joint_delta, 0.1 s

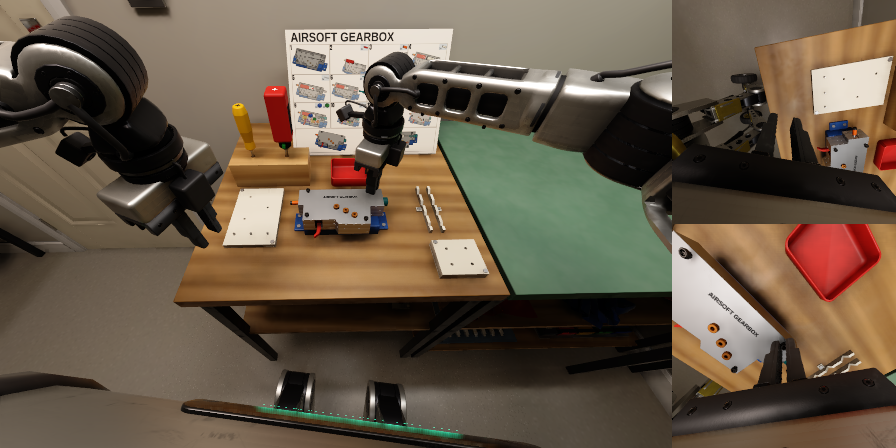R joints 89 13 -95 73 -89 85 -7, 504 -31 79, 0 0 -100, 92 -39 0, 8. L joints 87 65 -77 137 -84 98 -34, 300 220 152, 0 0 -100, 96 -27 0, 19. Torso joints 369. Base. Head 6 52. Camera 115 8 435, 61 6 -79, 11 -99 0

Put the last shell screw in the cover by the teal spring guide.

R498500499499499498500492 B500500500
